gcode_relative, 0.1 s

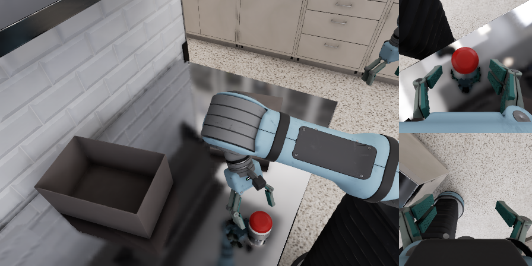R 553 -272 1006, 0 0 -100, 0 -100 0, 120. L 197 384 987, -48 -13 -86, -26 97 0, 96. Camera -107 566 1690, 66 -12 -74, -25 -96 -7

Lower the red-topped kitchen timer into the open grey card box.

T2 G91 G1 X-4.6 Y-0.8 Z-7.1
